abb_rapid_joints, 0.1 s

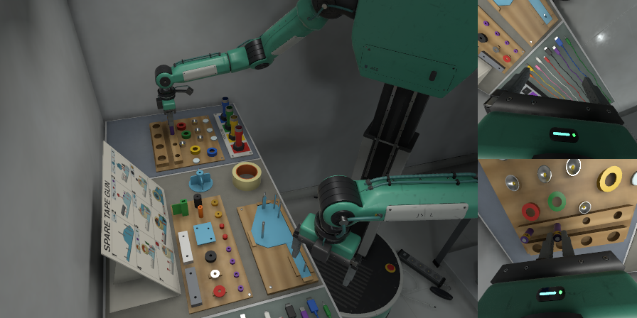R joints -16 43 37 66 44 -82 -2, 268 -794 82, 0 0 -100, 65 76 0, 17. L joints 72 15 -87 74 74 -83 59, 652 31 253, 0 0 -100, 0 100 0, 110. Torso joints 931. Base. Camera 1105 118 929, -62 -42 -66, -57 82 1
T_ROB_R: MoveAbsJ [-15.9,43.0,36.6,65.8,43.8,-82.0,-2.4], vmax, fine, tool0;
T_ROB_R: g_MoveTo 16.7;
T_ROB_L: MoveAbsJ [72.0,15.4,-87.5,73.7,73.9,-82.9,58.9], vmax, fine, tool0;
T_ROB_L: g_MoveTo 110.0;
Set_torso [930.7];
Set_base [0.0,0.0,0.0];

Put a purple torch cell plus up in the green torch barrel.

T_ROB_R: MoveAbsJ [-22.1,41.8,41.6,75.6,45.3,-87.1,0.4], vmax, fine, tool0;
T_ROB_R: g_MoveTo 10.9;
T_ROB_L: MoveAbsJ [72.0,15.6,-87.5,73.9,73.8,-82.9,59.0], vmax, fine, tool0;
